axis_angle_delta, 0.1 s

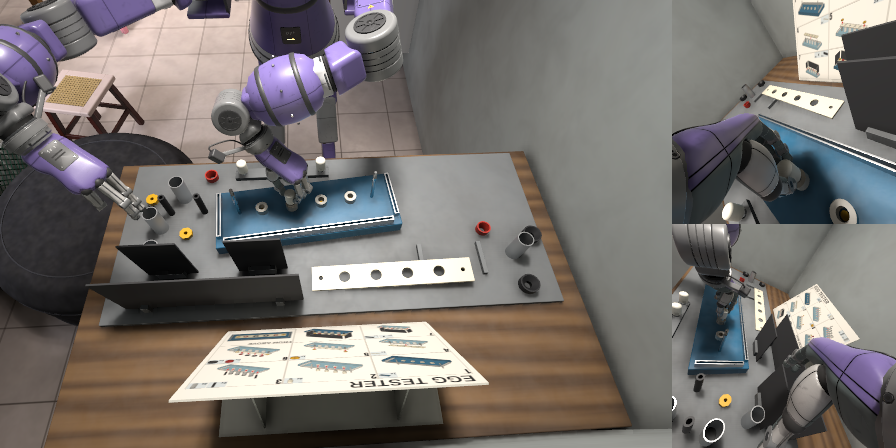R 592 -317 233, 0 0 -100, 53 85 0, 96, tips 15 -12 123, 23 106 124, 6 106 125, -10 40 66. L 510 -10 99, 0 0 -100, -40 -91 0, 18, tips 15 -31 124, 24 -65 125, 6 -63 125, -10 -40 63. Base. Camera 989 58 797, -49 4 -87, 6 100 1

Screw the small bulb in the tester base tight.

right position: 0.0 0.0 0.0; rotation: -0.96 0.24 -0.16 0.1; thumb: 0.0 0.0 0.0; index: 0.0 0.0 0.0; middle: 0.0 0.0 0.0; ring: 0.0 0.0 0.0
left position: 0.1 0.1 0.0; rotation: 0.00 0.00 -1.00 26.9; gripper: 0.3; thumb: 0.2 -1.6 -0.5; index: -0.1 0.9 -0.2; middle: 0.0 0.7 -0.3; ring: 0.0 0.0 -0.2
base: 0.0 0.0 0.0
